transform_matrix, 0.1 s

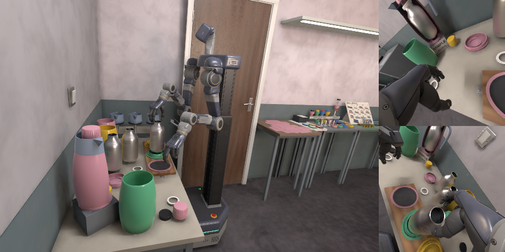R 376 83 271, -2 0 -100, 82 57 -1, 66, tips 15 6 125, 24 88 126, 6 88 125, -10 41 65, -21 39 59. L 339 420 149, -1 0 -100, -78 -63 1, 58, tips 15 -10 124, 24 -84 125, 6 -84 125, -10 -40 66, -21 -39 59. Base. Camera 542 1388 635, -27 -92 -29, -96 26 8
right matrix: -0.571 0.821 -0.018 0.376 0.821 0.571 0.001 0.083 0.011 -0.015 -1.000 0.271; gripper: 0.066; thumb: 0.015 0.006 0.125; index: 0.024 0.088 0.126; middle: 0.006 0.088 0.125; ring: -0.010 0.041 0.065; little: -0.021 0.039 0.059
left matrix: 0.627 -0.779 -0.007 0.339 -0.779 -0.627 -0.003 0.420 -0.002 0.007 -1.000 0.149; gripper: 0.058; thumb: 0.015 -0.010 0.124; index: 0.024 -0.084 0.125; middle: 0.006 -0.084 0.125; ring: -0.010 -0.040 0.066; little: -0.021 -0.039 0.059
base: 0.000 0.000 0.000

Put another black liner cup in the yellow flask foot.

right matrix: -0.528 0.849 -0.013 0.386 0.850 0.528 -0.005 0.070 0.002 -0.014 -1.000 0.299; gripper: 0.069; thumb: 0.015 0.005 0.125; index: 0.024 0.089 0.126; middle: 0.006 0.089 0.125; ring: -0.010 0.040 0.066
left matrix: 0.627 -0.779 -0.007 0.339 -0.779 -0.627 -0.002 0.420 -0.002 0.007 -1.000 0.149; gripper: 0.059; index: 0.024 -0.083 0.125; ring: -0.010 -0.041 0.066; little: -0.021 -0.039 0.060
